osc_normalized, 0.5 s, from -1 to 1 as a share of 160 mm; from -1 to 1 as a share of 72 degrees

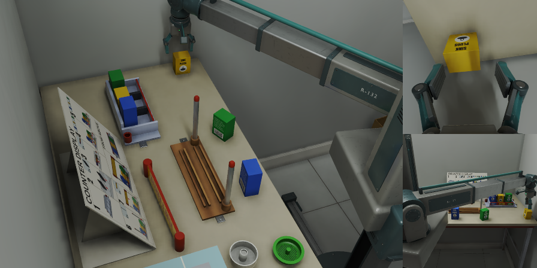R 707 592 956, 12 1 -99, -7 100 0, 74. Base. Camera -703 764 1963, 69 -13 -71, -15 -99 4

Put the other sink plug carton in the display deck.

[0.024, -0.028, -0.042, -0.001, 0.001, 0.030, -0.55, 0.000, 0.000, 0.000]
